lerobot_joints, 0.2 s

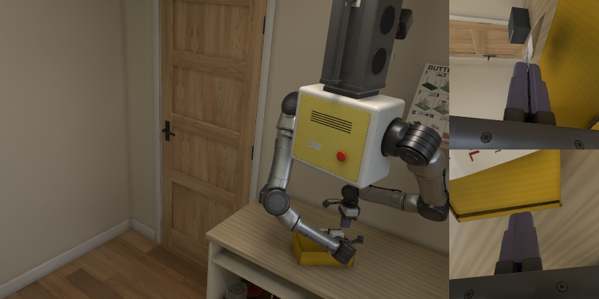R joints 42 8 -102 96 40 -80 -44, 266 62 147, 0 0 -100, 62 78 0, 0. L joints -28 -7 -47 78 -99 -99 28, 145 63 145, 60 77 -20, -13 -16 -98, 0. Torso joints 761. Base. Camera -1137 -660 1076, 62 69 -38, 76 -65 6
{"right_j1.pos": 42.3, "right_j2.pos": 8.0, "right_j3.pos": -101.9, "right_j4.pos": 95.9, "right_j5.pos": 40.3, "right_j6.pos": -80.5, "right_j7.pos": -44.1, "right_grip.pos": 0, "left_j1.pos": -27.8, "left_j2.pos": -6.8, "left_j3.pos": -47.0, "left_j4.pos": 78.0, "left_j5.pos": -99.3, "left_j6.pos": -99.4, "left_j7.pos": 27.6, "left_grip.pos": 0, "t1.pos": 760.8, "forward.pos": 0.0, "left.pos": 0.0, "turn_left.pos": 0.0}

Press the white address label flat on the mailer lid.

{"right_j1.pos": 41.2, "right_j2.pos": 6.2, "right_j3.pos": -102.4, "right_j4.pos": 95.1, "right_j5.pos": 39.4, "right_j6.pos": -81.0, "right_j7.pos": -42.9, "right_grip.pos": 0, "left_j1.pos": -26.7, "left_j2.pos": -7.2, "left_j3.pos": -46.4, "left_j4.pos": 74.7, "left_j5.pos": -98.3, "left_j6.pos": -98.9, "left_j7.pos": 30.3, "left_grip.pos": 0, "t1.pos": 760.8, "forward.pos": 0.0, "left.pos": 0.0, "turn_left.pos": 0.0}
